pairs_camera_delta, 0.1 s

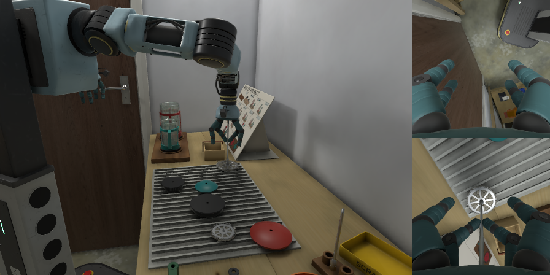R 77 11 959, -1 97 24, -97 -7 25, 78, tips 19 -47 131, 19 47 131, -19 9 129, -19 -8 129. L -511 -177 1182, 1 95 32, -17 31 -93, 80, tips 19 48 131, 19 -48 131, -19 -48 131, -19 48 131. Base. Camera 1201, -1 -95 -32

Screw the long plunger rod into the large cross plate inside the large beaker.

R: position x=-8 y=+0 z=+4 rotation rx=-0.3 ry=+26.0 rz=+9.0 grip=+1 thumb thumb_x=+0 thumb_y=+1 thumb_z=+0 index index_x=+0 index_y=+0 index_z=+0 middle middle_x=+0 middle_y=-13 middle_z=-7 ring ring_x=+0 ring_y=+13 ring_z=-7 | L: grip=+1 thumb thumb_x=+0 thumb_y=+0 thumb_z=+0 index index_x=+0 index_y=+0 index_z=+0 middle middle_x=+0 middle_y=+0 middle_z=+0 ring ring_x=+0 ring_y=+0 ring_z=+0 | base forward=+0 left=+0 turn_left=+0.0
